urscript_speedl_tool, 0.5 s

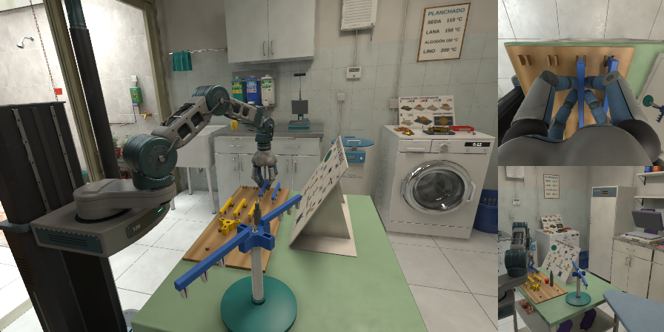R 51 415 1027, 0 100 0, 50 0 -87, 17, tips 0 -18 156, 18 0 156, 0 18 156, -18 0 157. Base. Camera 471, -2 30 95, 100 5 0

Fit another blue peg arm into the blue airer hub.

speedl(in_tool([-0.038, 0.068, -0.194, 0.00, -0.01, -0.22]), a=5)
rq_move(252)
set_thumb([0.000, 0.000, 0.000])
set_index([0.000, 0.000, 0.000])
set_middle([0.000, 0.000, 0.000])
set_ring([0.000, 0.000, 0.000])
set_base([0.000, 0.000, 0.000])
